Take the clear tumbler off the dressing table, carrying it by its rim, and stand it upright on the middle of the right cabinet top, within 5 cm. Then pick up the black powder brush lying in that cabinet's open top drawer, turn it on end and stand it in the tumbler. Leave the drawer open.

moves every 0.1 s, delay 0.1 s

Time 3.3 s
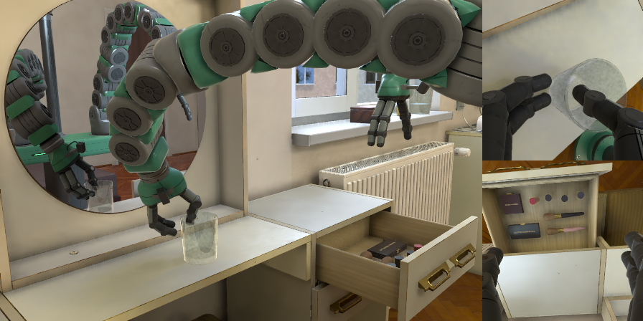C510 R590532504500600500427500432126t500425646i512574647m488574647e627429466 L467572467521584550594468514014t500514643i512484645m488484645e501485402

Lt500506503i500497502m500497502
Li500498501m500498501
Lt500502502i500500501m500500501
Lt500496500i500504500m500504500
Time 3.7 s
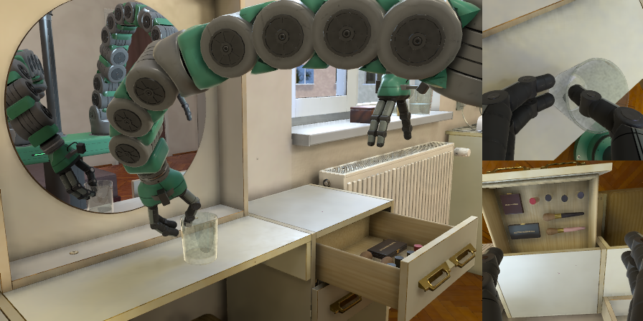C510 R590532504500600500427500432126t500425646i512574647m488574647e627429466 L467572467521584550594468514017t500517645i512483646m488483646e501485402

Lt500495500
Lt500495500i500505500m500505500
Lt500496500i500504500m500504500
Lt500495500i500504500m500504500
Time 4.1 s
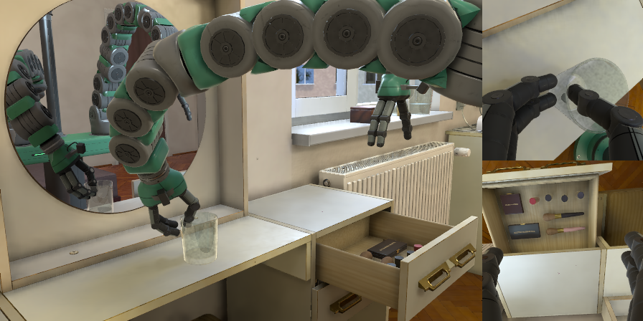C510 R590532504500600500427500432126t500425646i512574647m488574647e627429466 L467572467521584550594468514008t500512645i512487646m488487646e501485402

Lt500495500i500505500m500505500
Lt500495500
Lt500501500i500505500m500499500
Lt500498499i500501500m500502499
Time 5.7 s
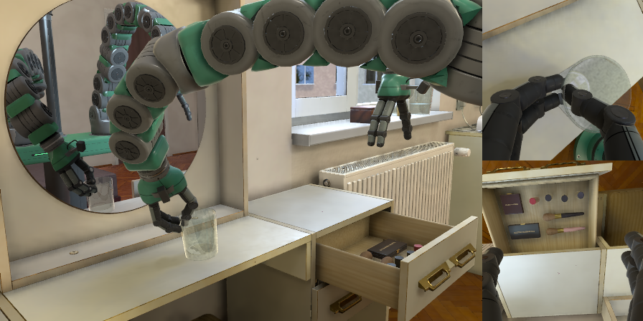C510 R590532504500600500427500432126t500425646i512574647m488574647e627429466 L467569467521584550594468514000t500506645i512493646m488491646e501482402

L500471500t500481489i500513493m500516492
L499479500t500479487i500515492m500518491
L499489500t500477486i500517491m500520490
L500496500
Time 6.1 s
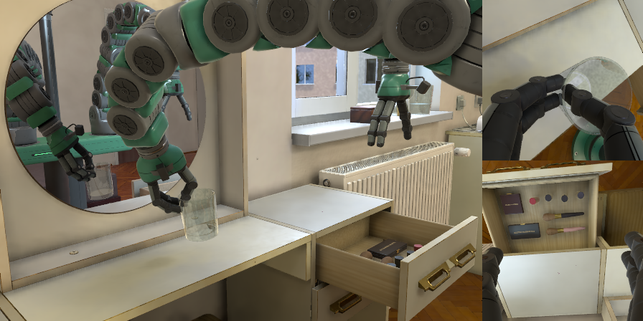C510 R590532504500600500427500432126t500425646i512574647m488574647e627429466 L467558467521584550594469514000t500506645i512494645m488492646e502476400

hold
hold
R503500501500507500500t500503500i500498500m500498500 L504499505
R505500503499514500500t500508500i500492500m500492500 L510498512500498500500
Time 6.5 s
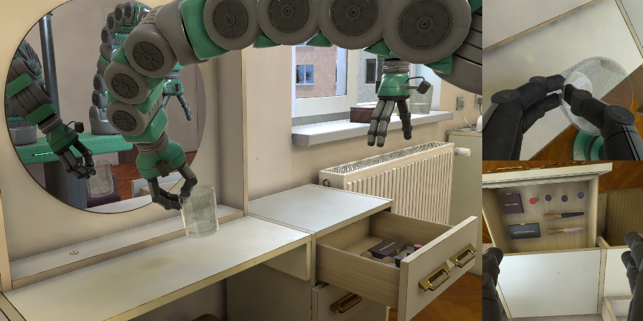C510 R590532504500600500426500433126t500425646i512574647m488574647e627429466 L467558467521584550594468514000t500506645i512494645m488492646e503476401

R507500504499519500500t500512500i500488500m500488500 L520496523499496500500
R507500504499520500500t500511500i500489500m500489500 L527495532499494500500
R508500504499520500500t500508499i500490499m500490499 L535497540499493500500
R507500503498520500500t500506500i500489500m500489500 L537497544499492501500
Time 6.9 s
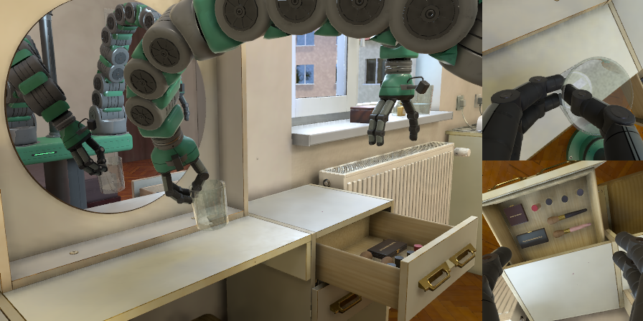C510 R592532506500600499411499454106t500438646i512561647m488561647e629429467 L476557478518585550593469520000t500506645i512494645m488492646e510471408

R508500503498520500500t500505500i500489500m500489500 L539497545499491501500
R507500504499520500500t500506500i500488500m500488500 L539499545499491501500
R507500504499520500500t500507500i500489500m500489500 L538499545500492501500
R507500504499520500500t500508500i500489500m500489500 L538500545500492501500
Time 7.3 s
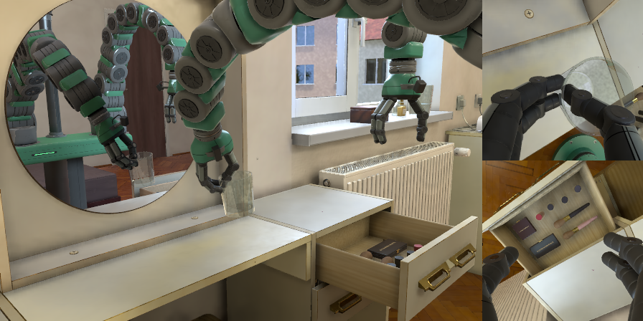C510 R595532507499600497402499482086t500445646i512548647m488548647e630429468 L491556497511586550590470531000t500506645i512494645m488492646e523467421

R508500504499520501500t500508500i500495500m500495500 L538501545499492501500
R508500504499520501500t500509500i500495500m500495500 L540502545499492501500
R507500503498520500500t500509500 L539502545500492501500
R507500503498519500500t500498500i500499500m500499500 L539502545500492501500
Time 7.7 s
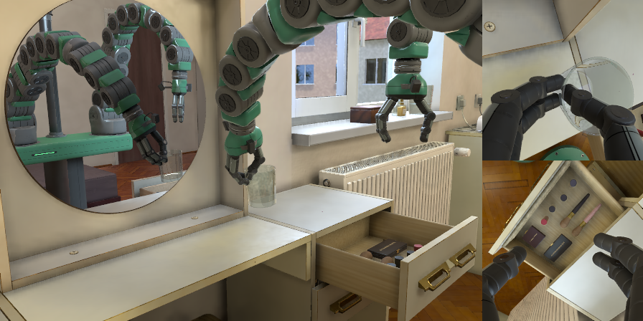C510 R598532509497600496401498510069t500454646i512540647m488540647e632428469 L507556516503586550587472542000t500506645i512494645m488492646e537468435

R507500503499518500500t500505499i500492499m500492499 L538503545499492501500
R507500503499517500500t500502500i500499500m500499500 L538501545500492501500
R505501502499511500500t500504500 L538502545500492501500
Rt500503500 L539505545499492501500
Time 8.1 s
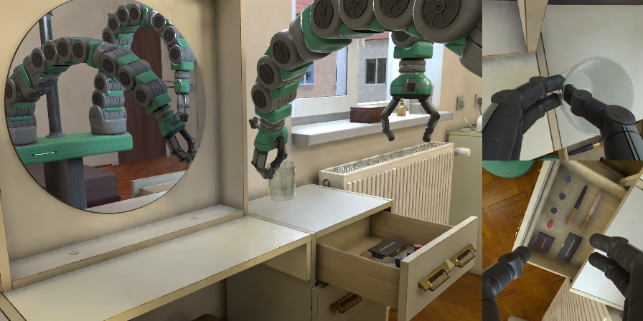C510 R601532510496600495406498535061t500458646i512536646m488536646e634428470 L522557534497587549582474552000t500506645i512494645m488492646e551473449

R500500500 L538506546500491501500
L537507544500492501500
L533514538500494501500
L527517533
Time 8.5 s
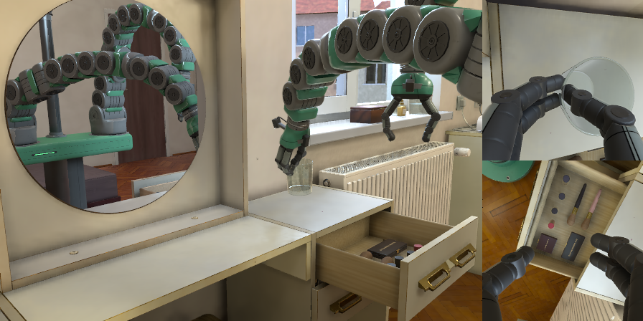C510 R601532510496600495407498536061t500460645i512538647m488538647e634428470 L537560553490588546576476561000t500506644i512494645m488492646e564487463

L519520523
L512520515
L505516507
L502514502
